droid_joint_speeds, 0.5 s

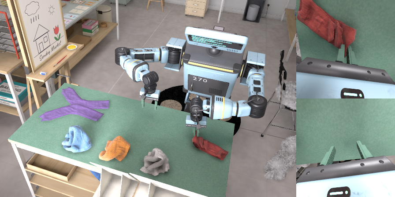R joints 121 67 -90 126 -86 92 -126, 405 -298 931, -1 1 -100, 9 -100 -1, 67. L joints 116 10 -96 93 87 -92 89, 467 13 866, 0 14 -99, 11 -98 -14, 8. Torso joints 389. Base. Camera 1631 71 2019, -75 -23 -63, -32 95 4

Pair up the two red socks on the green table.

[0.01, 0.00, 0.00, 0.00, 0.01, 0.00, 0.00, 0.39, 0.06, 0.38, 0.14, 0.27, 0.07, 0.16, -0.36, 0.93, -0.002, 0.000, 0.000, 0.000]
